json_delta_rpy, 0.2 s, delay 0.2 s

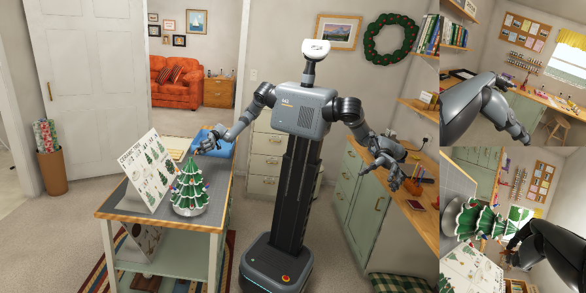R 444 -374 218, 86 -40 -31, 49 83 27, 0, tips 16 32 124, 24 55 125, 6 44 66, -13 41 59. L 369 420 338, 83 -33 -46, -46 -86 -22, 96, tips 17 13 122, 29 -106 123, 6 -107 125, -18 -107 121. Base. Camera 1453 450 836, -75 -51 -41, -58 81 5

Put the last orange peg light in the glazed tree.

{"right": {"position": {"x": 21.6, "y": 40.4, "z": 6.3}, "rotation": {"roll": -2.2, "pitch": -1.2, "yaw": 6.3}, "thumb": {"thumb_x": 1.5, "thumb_y": -0.3, "thumb_z": -0.2}, "middle": {"middle_x": 0.0, "middle_y": 1.0, "middle_z": -0.9}, "ring": {"ring_x": -0.1, "ring_y": 1.0, "ring_z": -0.9}}}
